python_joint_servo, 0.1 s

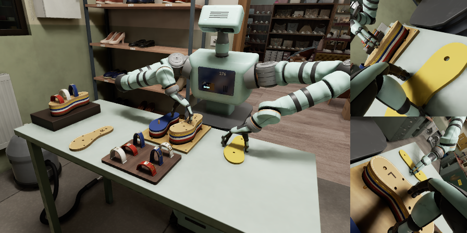R joints 65 55 -43 135 108 -89 22, 356 -65 85, 6 -6 -100, 0 100 -6, 74, tips 13 -5 104, 17 82 105, 3 83 105. L joints 99 90 -111 137 112 -29 -36, 343 185 11, 5 -1 -100, 0 100 -1, 80, tips 12 7 104, 18 -86 105, 3 -85 105. Torso joints 172. Base. Camera 1148 337 473, -81 -44 -40, -49 87 3
right.servo_j([1.138, 0.953, -0.756, 2.359, 1.893, -1.548, 0.387])
right.gripper.move(0.074)
right.move_thumb(0.013, -0.005, 0.104)
right.move_index(0.017, 0.082, 0.105)
right.move_middle(0.003, 0.083, 0.105)
left.servo_j([1.731, 1.573, -1.940, 2.395, 1.956, -0.503, -0.637])
left.gripper.move(0.080)
left.move_thumb(0.012, 0.007, 0.104)
left.move_index(0.018, -0.086, 0.105)
left.move_middle(0.003, -0.085, 0.105)
torso.move(0.172)
base.move(0.000, 0.000, 0.000)

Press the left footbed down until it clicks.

right.servo_j([1.178, 0.945, -0.799, 2.349, 1.902, -1.586, 0.423])
right.gripper.move(0.077)
right.move_thumb(0.013, -0.006, 0.105)
right.move_index(0.018, 0.084, 0.106)
right.move_middle(0.005, 0.085, 0.106)
left.servo_j([1.737, 1.573, -1.939, 2.395, 1.961, -0.512, -0.634])
left.gripper.move(0.075)
left.move_thumb(0.012, 0.002, 0.105)
left.move_index(0.018, -0.084, 0.105)
left.move_middle(0.004, -0.082, 0.105)
torso.move(0.171)
